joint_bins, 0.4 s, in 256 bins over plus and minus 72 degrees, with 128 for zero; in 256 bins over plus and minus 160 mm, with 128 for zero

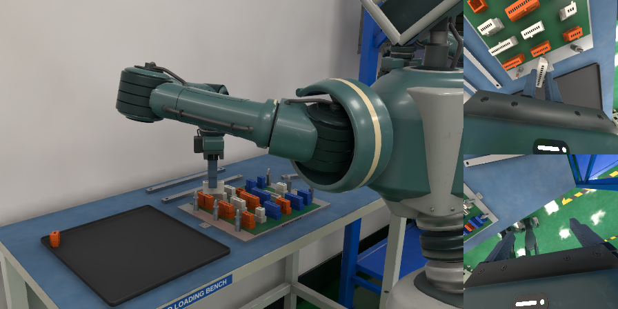R joints 120 74 -92 111 -72 112 -132, 363 -357 272, 0 0 -100, -12 -99 0, 110. L joints 106 47 -109 106 -82 80 -60, 448 206 106, 0 0 -100, -89 46 0, 17. Torso joints 335. Base. Camera -439 720 483, 81 -52 -29, -54 -84 1

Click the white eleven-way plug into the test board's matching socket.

128 128 128 128 128 128 128 255 122 94 135 110 131 128 92 0 128 128 128 128
